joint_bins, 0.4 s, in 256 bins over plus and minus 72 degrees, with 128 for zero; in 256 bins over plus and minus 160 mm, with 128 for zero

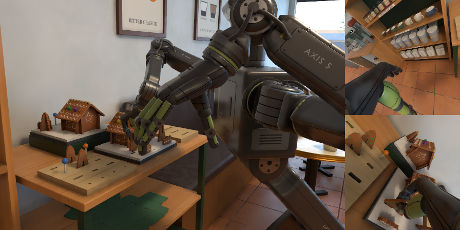R joints 120 43 -129 132 -110 94 -59, 378 -261 894, -16 -19 -97, 77 -64 0, 3, tips 15 36 125, 24 54 126, 6 54 125, -10 43 56, -22 42 51. L joints 99 101 -57 128 98 -91 28, 306 400 1085, 0 0 -100, -100 0 0, 96, tips 15 12 123, 21 -106 124, 4 -106 125, -13 -107 122, -28 -104 102. Torso joints 350. Base. Camera 382 860 1236, -14 -97 -22, -99 13 2

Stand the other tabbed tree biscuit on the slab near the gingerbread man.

128 130 128 129 125 126 128 0 128 128 128 128 128 128 128 128 128 128 128 128 128 128 128 128 128 128 128 128 128 128 255 128 128 128 128 128 128 128 128 128 128 128 128 128 128 128 128 128 128 128
